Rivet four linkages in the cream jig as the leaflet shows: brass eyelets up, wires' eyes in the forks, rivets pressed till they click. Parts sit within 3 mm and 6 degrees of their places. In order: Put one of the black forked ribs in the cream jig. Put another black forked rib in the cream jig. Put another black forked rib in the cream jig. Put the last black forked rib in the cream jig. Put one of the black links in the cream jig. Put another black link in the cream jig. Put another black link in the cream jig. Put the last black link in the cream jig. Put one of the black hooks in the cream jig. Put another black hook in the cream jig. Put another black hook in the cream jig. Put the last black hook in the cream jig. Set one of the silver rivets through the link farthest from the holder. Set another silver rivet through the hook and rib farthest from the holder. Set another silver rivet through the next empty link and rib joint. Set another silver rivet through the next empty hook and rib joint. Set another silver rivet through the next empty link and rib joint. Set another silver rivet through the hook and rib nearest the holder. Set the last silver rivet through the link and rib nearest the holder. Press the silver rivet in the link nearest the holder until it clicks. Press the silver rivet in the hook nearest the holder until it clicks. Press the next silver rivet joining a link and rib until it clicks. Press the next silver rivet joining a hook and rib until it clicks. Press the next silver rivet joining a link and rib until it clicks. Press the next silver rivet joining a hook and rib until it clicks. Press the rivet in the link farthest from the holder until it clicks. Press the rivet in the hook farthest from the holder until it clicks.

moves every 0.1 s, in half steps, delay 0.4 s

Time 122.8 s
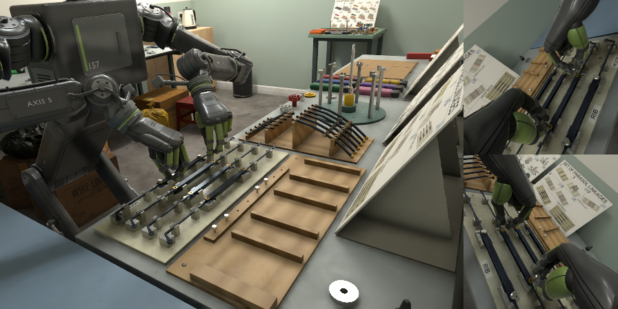C525 R461589418505600500600495494002t515538624i524556626m506555625r490542556l478542551e369540380 L481589451503600495454506588002t516461624i524446626m506444625r490458556l478458551e497559545

R502512501 L500510504
R500514500 L500514504
R499510502 L501512503
R499506502 L499506502
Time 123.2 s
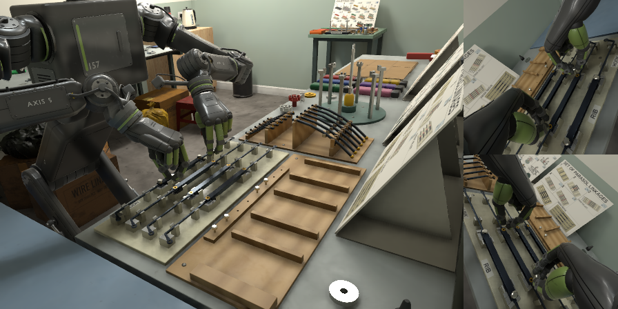C525 R461590418505600500600495494002t515538624i524556626m506555625r490542556l478542551e369540380 L481589451503600495454506589002t516461624i524446626m506444625r490458556l478458551e497558544

hold
hold
Lt500491497i499506498r500499499
hold
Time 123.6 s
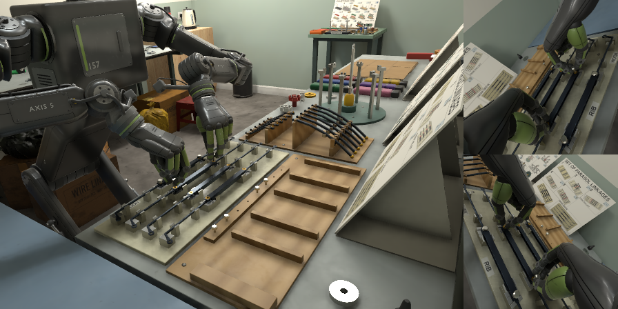C525 R461593418505600500600495494002t515538624i524556626m506555625r490542556l478542551e369541380 L481592451503600496455505589002t516461624i524446626m506444625r490458556l478458551e497559545

R499504502 L499504502
R499510502i498493497m500497499r500501499 L499510502
R499508502 L499508502
hold
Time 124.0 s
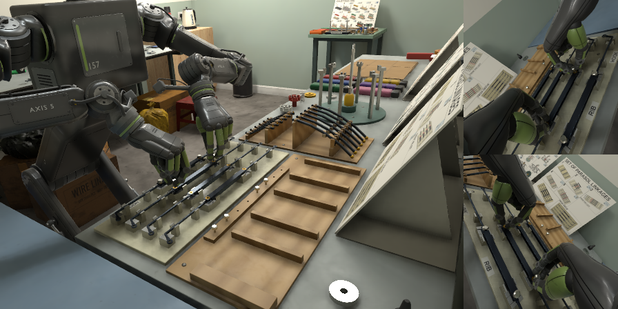C525 R461593418505600500600495494002t515538624i524556626m506555625r490542556l478542551e369542380 L481592451503600496455505589001t516461624i524446626m506444625r490457556l478458551e497560545

hold
Rt501507498i499495498m500497499 Lt500493498i499503499m500504499
Rt500502500i500498500m500499500 Lt500498499i500501499m500501499
Rt500499500i500501500m500501500 Lt500501500i500499500m500499500
